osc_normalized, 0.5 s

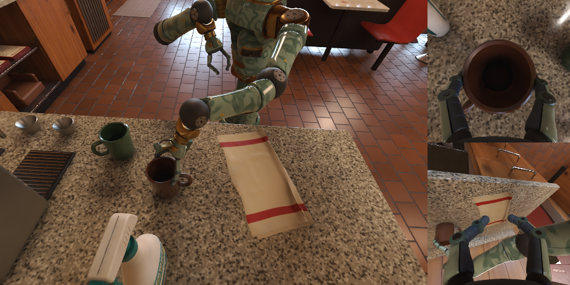R 293 100 1076, 0 59 -81, -88 39 28, 23, tips 0 -17 96, 0 16 96. L 629 241 983, 56 -6 -83, -10 -99 0, 78, tips 0 45 97, 0 -44 97. Camera 745 524 1433, -46 -45 -76, -73 68 4

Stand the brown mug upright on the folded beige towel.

[-0.002, 0.000, 0.001, 0.000, 0.000, 0.000, 0.45, 0.000, 0.000, 0.000, 0.000, 0.000, 0.000, 0.003, -0.003, -0.017, 0.000, 0.000, 0.000, -0.41, 0.000, -0.190, 0.008, 0.000, 0.320, -0.080]
